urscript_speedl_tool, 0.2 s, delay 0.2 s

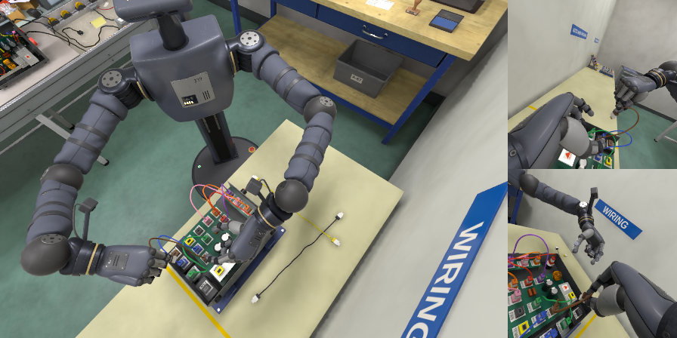R -261 580 48, 30 95 0, 95 -30 -11, 0, tips 15 39 124, 16 53 125, 7 45 62, -10 43 56, -22 42 51. L -144 573 83, -85 53 8, 14 7 99, 32, tips 15 -14 125, 15 -79 126, 6 -44 74, -10 -40 66, -22 -39 59. Base. Camera 862, -7 90 43, 100 8 0

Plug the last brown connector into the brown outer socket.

speedl(in_tool([0.003, -0.106, 0.009, 0.17, -0.06, 0.35]), a=5) # right
rq_move(255) # right
set_thumb([0.000, 0.000, 0.000]) # right
set_index([0.000, 0.000, 0.000]) # right
set_middle([0.000, 0.000, 0.000]) # right
set_ring([0.000, 0.000, 0.000]) # right
set_little([0.000, 0.000, 0.000]) # right
speedl(in_tool([-0.004, 0.077, 0.005, -0.21, -0.59, 0.31]), a=5) # left
rq_move(170) # left
set_thumb([0.000, 0.000, 0.000]) # left
set_index([0.000, 0.000, 0.000]) # left
set_middle([0.000, 0.000, 0.000]) # left
set_ring([0.000, 0.000, 0.000]) # left
set_little([0.000, 0.000, 0.000]) # left
set_base([0.000, 0.000, 0.00])
